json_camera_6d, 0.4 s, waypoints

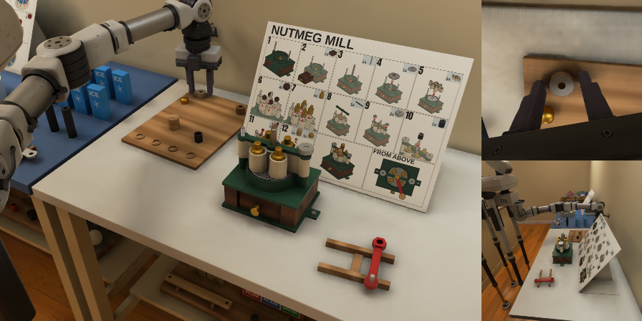R -107 -191 1283, 1 80 60, 97 13 -20, 40. Base. Camera 645, -1 -80 -60
{"arm": {"position": [-0.107, -0.191, 1.283], "rotation": [0.239, -0.585, 0.775, 0.971, 0.134, -0.199], "gripper": 0.040}, "base": [0.000, 0.000, 0.000]}

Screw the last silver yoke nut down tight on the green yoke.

{"arm": {"position": [-0.107, -0.186, 1.287], "rotation": [0.235, -0.588, 0.774, 0.972, 0.130, -0.196], "gripper": 0.000}, "base": [0.000, 0.000, 0.000]}
